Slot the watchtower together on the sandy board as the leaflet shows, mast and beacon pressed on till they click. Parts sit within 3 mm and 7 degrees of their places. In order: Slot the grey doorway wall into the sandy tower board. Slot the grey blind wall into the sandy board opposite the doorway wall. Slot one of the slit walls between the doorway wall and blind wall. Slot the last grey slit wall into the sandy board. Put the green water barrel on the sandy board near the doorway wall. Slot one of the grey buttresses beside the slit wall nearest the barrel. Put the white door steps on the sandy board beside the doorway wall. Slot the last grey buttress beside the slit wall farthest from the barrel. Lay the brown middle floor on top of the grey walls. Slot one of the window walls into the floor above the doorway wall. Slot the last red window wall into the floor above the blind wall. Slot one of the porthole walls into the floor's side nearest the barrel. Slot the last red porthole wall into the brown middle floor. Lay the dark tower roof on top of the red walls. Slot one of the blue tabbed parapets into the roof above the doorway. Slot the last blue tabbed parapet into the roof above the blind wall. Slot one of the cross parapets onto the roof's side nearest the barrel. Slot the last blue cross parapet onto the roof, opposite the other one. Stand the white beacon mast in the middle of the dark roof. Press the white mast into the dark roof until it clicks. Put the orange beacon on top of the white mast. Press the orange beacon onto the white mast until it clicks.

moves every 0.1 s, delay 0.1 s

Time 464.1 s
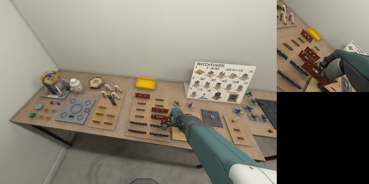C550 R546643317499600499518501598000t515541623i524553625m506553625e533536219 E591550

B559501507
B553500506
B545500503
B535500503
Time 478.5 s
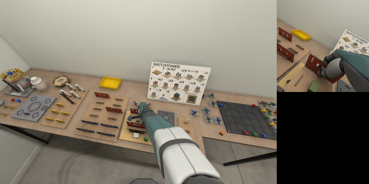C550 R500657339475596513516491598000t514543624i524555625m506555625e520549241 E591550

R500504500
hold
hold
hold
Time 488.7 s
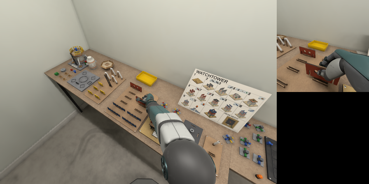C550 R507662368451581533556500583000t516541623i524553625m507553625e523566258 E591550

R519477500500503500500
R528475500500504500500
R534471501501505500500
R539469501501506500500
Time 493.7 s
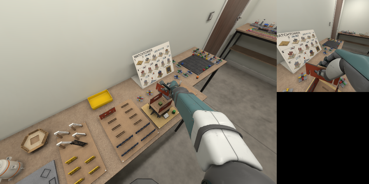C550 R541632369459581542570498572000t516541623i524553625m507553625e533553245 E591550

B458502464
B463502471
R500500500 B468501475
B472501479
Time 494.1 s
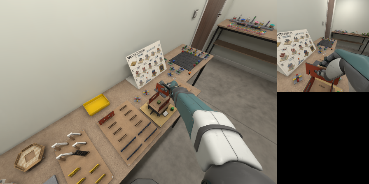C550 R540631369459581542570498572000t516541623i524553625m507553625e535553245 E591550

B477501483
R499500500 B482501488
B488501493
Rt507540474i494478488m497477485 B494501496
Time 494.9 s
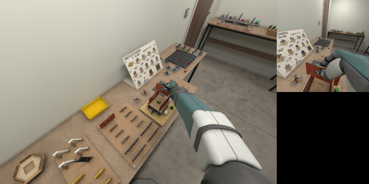C550 R540632369459581542570498572000t516541623i524553625m506553625e534553245 E591550

hold
hold
hold
hold
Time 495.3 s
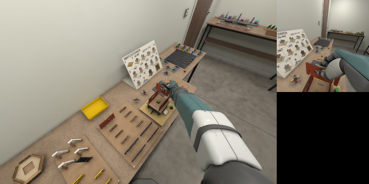C550 R540632369459581542570498572000t516541623i523553625m506553625e534553245 E591550

R503505506501499499500
R505509511502499497500
R504511509
R502510502
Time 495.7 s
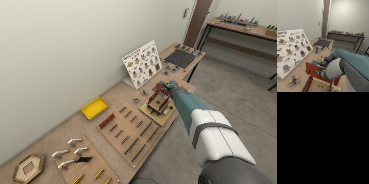C550 R541634372460581543569495573000t516541623i523553625m506553625e535556248 E591550

R501506499
hold
hold
hold
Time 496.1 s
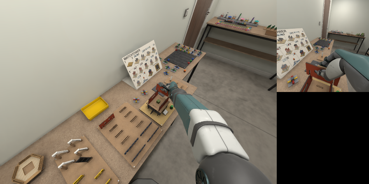C550 R542637372460581543569495572000t516541623i523553625m506553625e535556249 E591550

hold
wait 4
R498500502499498498500
R497501504499496496500
R497502503
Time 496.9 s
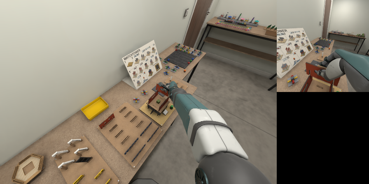C550 R541637373462582542566494574000t516541623i523553625m506553625e535557250 E591550

hold
R500502499
R500502500
R500503500
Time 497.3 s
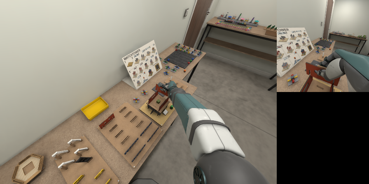C550 R541638373462583541566493575000t516541623i523553625m506553625e535557250 E591550

hold
R501501499
R502500498
hold
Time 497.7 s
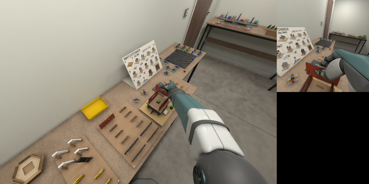C550 R541638373462583541566493575000t516541623i523553625m506553625e535557250 E591550

R501500499
R500501500
R500502500
R500502500
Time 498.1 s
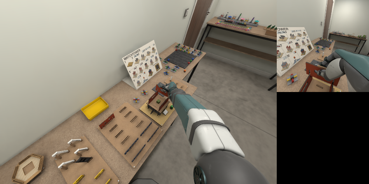C550 R541639373462583541566493575000t516541623i523553625m506553625e535558250 E591550

R500503499t506540475m498478486
R500503499501501500500
R500502498503501501500
hold
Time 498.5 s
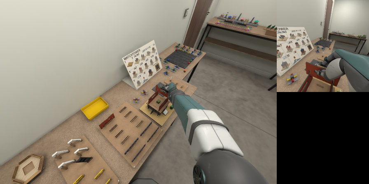C550 R541640372462582543567492574000t516541623i523553625m506553625e535558250 E591550

R500500499501500500500
R500499500
hold
hold
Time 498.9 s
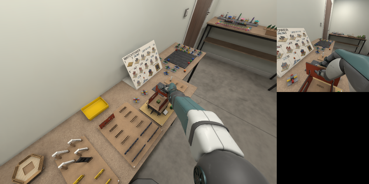C550 R541640372462581544567491574000t516541623i523553625m506552625e535557250 E591550

hold
R501500500
R501500501
hold
hold
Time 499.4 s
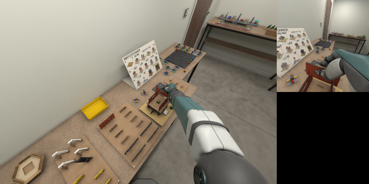C550 R541640373462581544567491574000t516541623i523553625m506552625e535558250 E591550

hold
R501503499501500500500
R502506499
R502508500
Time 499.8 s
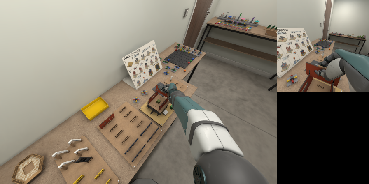C550 R541641373462581545567491574000t516541623i523553625m506552625e535558251 E591550

R502508501
R501507501
R501505500500500500500
R501503500
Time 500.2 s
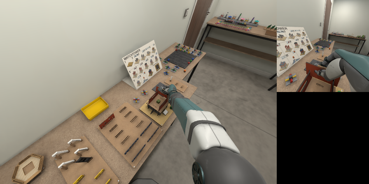C550 R542644373462581545567491574000t516541623i523553625m506552625e536559252 E591550

R501502500
Rt505540475i494477487
hold
R500500500
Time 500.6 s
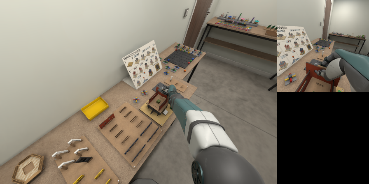C550 R542645373462581545567491574000t516541623i524553625m506552625e536560252 E591550

hold
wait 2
R500500499500499499500
R500501499
R500502500
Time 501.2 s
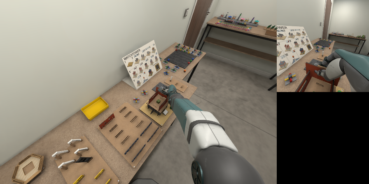C550 R542645373462581545567490574000t516541623i524553625m506553625e536560252 E591550

R500502500
R500502500
R500503500
R500503500
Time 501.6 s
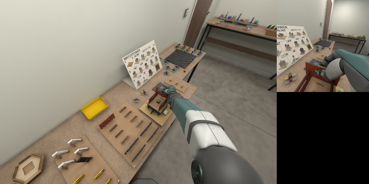C550 R542645373463581545566490574000t516541623i524553625m506553625e536560253 E591550

R500503500
R500503500
R500503500
R500503500
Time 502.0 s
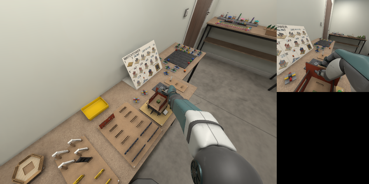C550 R542646373463581545566490574000t516541623i524553625m506553625e536561253 E591550

hold
hold
R500505501499500500500
R500508501498500500500
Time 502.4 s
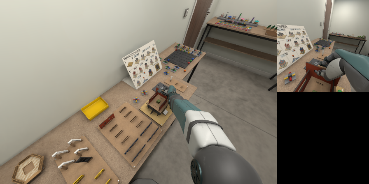C550 R542647373463581545566490574000t516541623i524553625m506553625e536561253 E591550

R500510501498500500500
R500510500
R500511500
R499511500
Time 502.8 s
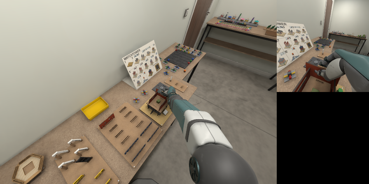C550 R542650373462582543567492574000t516541623i524553625m506553625e536562255 E591550

R499510500
R499509500
R499508501
R499507501
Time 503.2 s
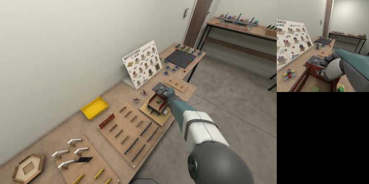C550 R542653373462582543567491574000t516541623i524553625m506553625e536564256 E591550

hold
hold
R500503500
R500502500t503531483i495483491m499483490
R499502500t500511496i498494498m500494497
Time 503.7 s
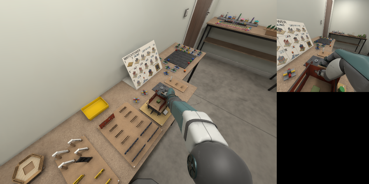C550 R542653373462582543567491574000t516540623i524553625m506553625e536564256 E591550

Rt500499500i500501500m500501500
Rt500497500i500503500m500503500
Rt500496500i500505500m500505500
R500501500t500494500i500507500m500508500
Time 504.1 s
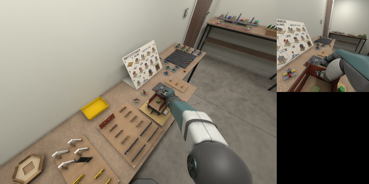C550 R542654373462582543566492574002t515538624i525555625m506555625e536564256 E591550

Ri499506500
Ri500503500m500503500
R500499500
Rt500500501
hold
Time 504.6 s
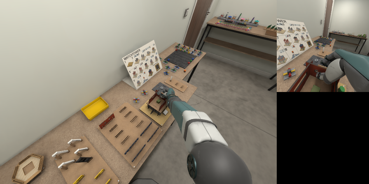C550 R542654373462582543566492574014t515532624i524561625m506561625e536564256 E591550

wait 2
R500489500
R500477500
R498467501
R494465505499500501500
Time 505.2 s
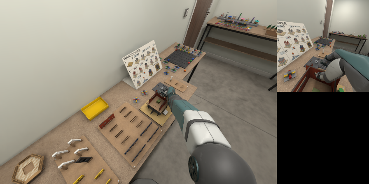C550 R542647373462582543566492574013t515533625i524561625m506561625e536561253 E591550

R483478515499499502500
R472495524498498503500
R468509529498497503500
R469517528498498503500
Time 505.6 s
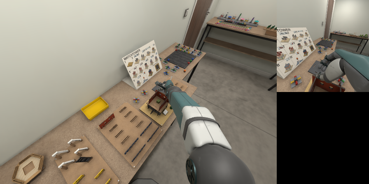C550 R535640380459582541565495576013t515533625i524561625m506561625e533563255 E591550

R474525523499498503500
R479530517499499502500
R488527510
R496519503
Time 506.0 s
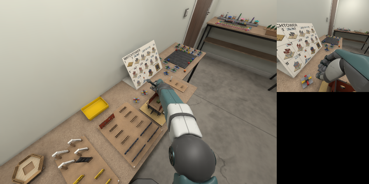C550 R524650389455581537563500578013t515533625i524561625m506561625e530576264 E591550

R499509500
R500503499
R500500500500500500500
hold
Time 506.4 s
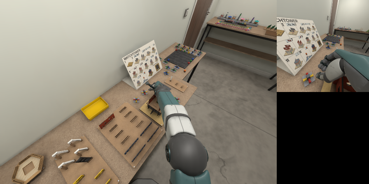C550 R523655390454581537563500578013t515533625i524561625m506561625e529580266 E591550

hold
B501500501
B503500503
B508500508
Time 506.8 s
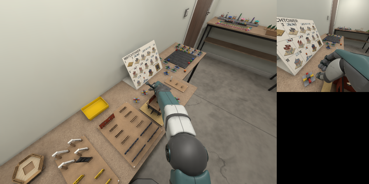C550 R523655391454581537563500578013t515533625i524561625m506561625e529580266 E591550

B515500514
B521500517
B526500520
R500500499 B531500524
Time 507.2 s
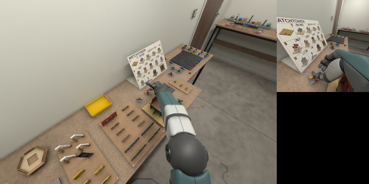C550 R523655391454581537563500578013t515533625i524561625m506561625e529580265 E591550

B536500531
R500500500 B541500537
R500500500 B546501544
B550501550
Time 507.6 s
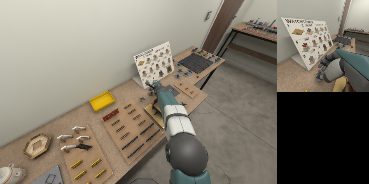C550 R522655390454581537563500578013t515533625i524561625m506561625e529580266 E591550

R499500500 B554501555
B558502560
B562502567
B564503571
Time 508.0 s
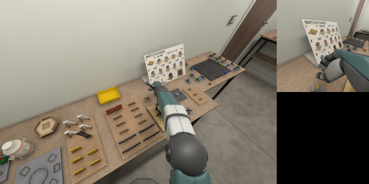C550 R522655390454581537563500578013t515533625i524561625m506561625e529580266 E591550

R500500500 B566503575
B569504578
B571504579
B573505582
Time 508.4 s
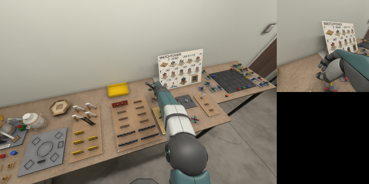C550 R522655391454581537563500578013t515533625i524561625m506561625e529580266 E591550

R500500500 B573505582
B573505582
B573505581
B573506580
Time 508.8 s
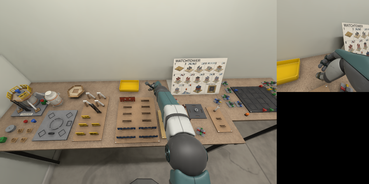C550 R522655390454581537563500578013t515533625i524561625m506561625e529580266 E591550

B572506579
B569505575
B567505572
B565505571
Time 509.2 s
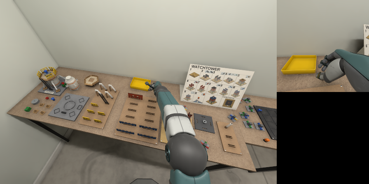C550 R522655390454581537563500578013t515533625i524561625m506561625e527580265 E591550

B562505568
B559504563
R500500500 B555504559
B551504555
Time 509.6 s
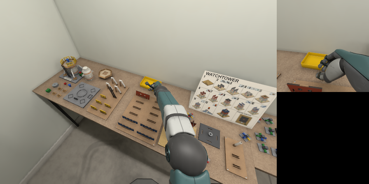C550 R522655390454581537563500578013t515533625i524561625m506561625e529580266 E591550

B546503549
B541503542
R501499500 B536502537
B531502530
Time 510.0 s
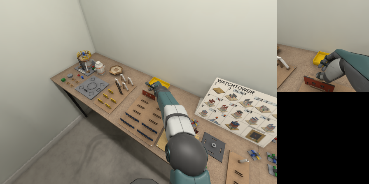C550 R522655390454581537563500578013t515533625i524561625m506561625e528580265 E591550

B526501523
R500500500 B521501517
R501500500 B515501512
B508501507
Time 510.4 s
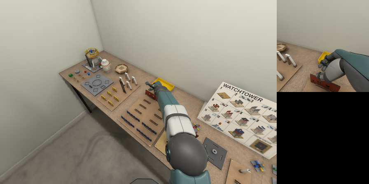C550 R522655391454581537563500578013t515533625i524561625m506561625e528580266 E591550

hold
hold
R500500499
hold
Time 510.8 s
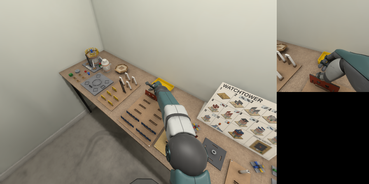C550 R523655391454581537563500578013t515533625i524561625m506561625e529580266 E591550

hold
hold
hold
hold
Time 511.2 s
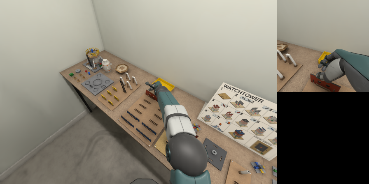C550 R523655390454581537563500578013t515533625i524561625m506561625e529580266 E591550

hold
R506502496500501500500 B500500500
R511504492
R508507494
R503508498
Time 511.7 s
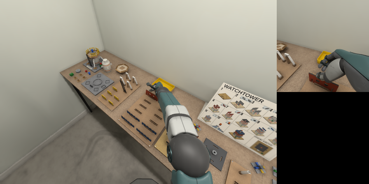C550 R525656389455581537564500577013t515533625i524561625m506561625e530578265 E591550

R501506500500500500500
hold
hold
hold
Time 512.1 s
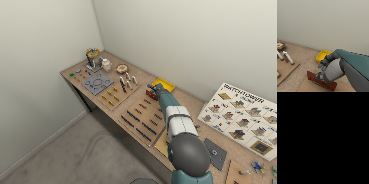C550 R526658388455581537564500577013t515533625i524561625m506561625e530579265 E591550

R500509500
R501517500
R501520500
R501519500
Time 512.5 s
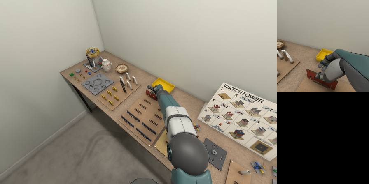C550 R526663388455581537564500577013t515533625i524561625m506561625e530582267 E591550

R500518499
R500514499
R500508499
R500502500
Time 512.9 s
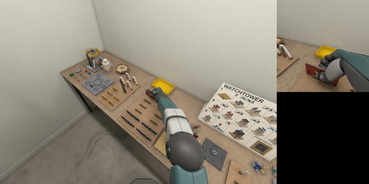C550 R526670388455581537564500577013t515533625i524561625m506561625e531585268 E591550

hold
Rt500506499i500496500m500495500
hold
Rt500505500m500495500
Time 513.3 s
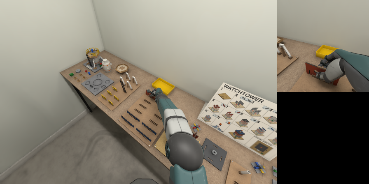C550 R526670388455581537564500577007t515536624i524558625m506558625e531586268 E591550

Rt500504500i499496500m500495500
Ri499496500m500495500
Ri500496500m501500500
Rt500499500i500495500m500501499
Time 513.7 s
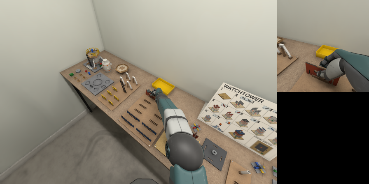C550 R526670388455581538564500577001t515538625i524555625m506554626e531586268 E591550

Rt501510497i499497499m500495498
Rt503528487i497489494m498485493
Rt506543475i495482490m498479488
Rt507544471i495478488m499478486
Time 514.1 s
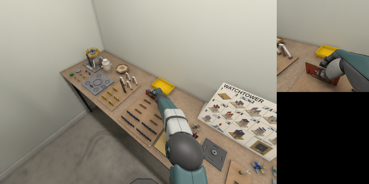C550 R526670388455581538564500577000t515541624i524554625m504553625e531586268 E591550

Ri495479489
hold
Ri495478488m498477485
hold
